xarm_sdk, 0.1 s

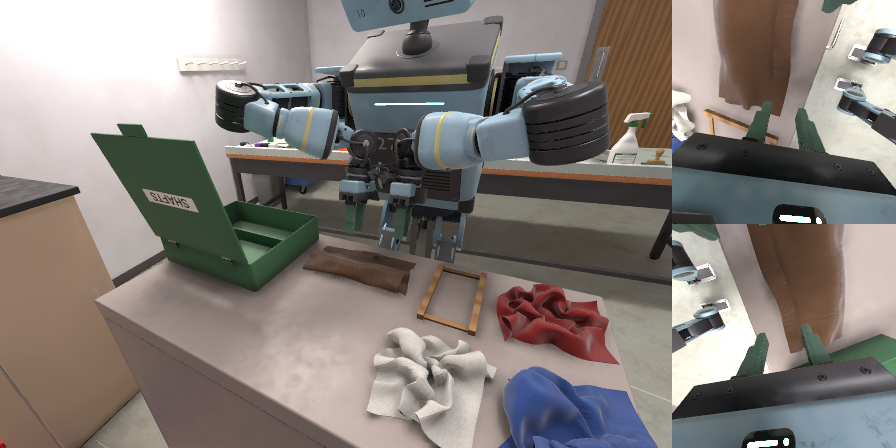R 311 -81 64, 28 1 -96, 96 0 28, 46. L 297 38 67, 29 0 -96, -96 1 -29, 34. Base. Camera 946 226 420, -78 -44 -44, -47 88 -5
right.set_servo_cartesian([311.3, -81.5, 64.0, 163.5, -0.6, 90.0])
right.set_gripper_position(358)
left.set_servo_cartesian([297.1, 38.4, 66.6, -163.2, 0.4, -90.4])
left.set_gripper_position(265)
base.move(0.0, 0.0, 0.0)

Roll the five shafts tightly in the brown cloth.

right.set_servo_cartesian([336.8, -69.1, 70.3, 168.2, -0.4, 90.0])
right.set_gripper_position(450)
left.set_servo_cartesian([324.4, 65.9, 81.9, -168.0, 0.2, -90.4])
left.set_gripper_position(296)
